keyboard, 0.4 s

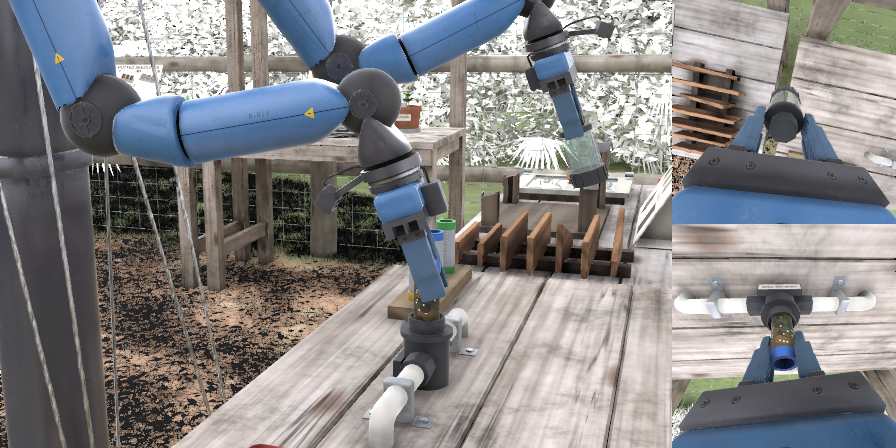R 109 282 952, 33 94 -6, 18 0 98, 31. L 383 147 1377, 34 94 -3, -33 9 -94, 51. Base. Camera 402, 0 21 98, 100 1 0

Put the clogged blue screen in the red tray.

R> a7 r37 s14 e1 x13 L> x14
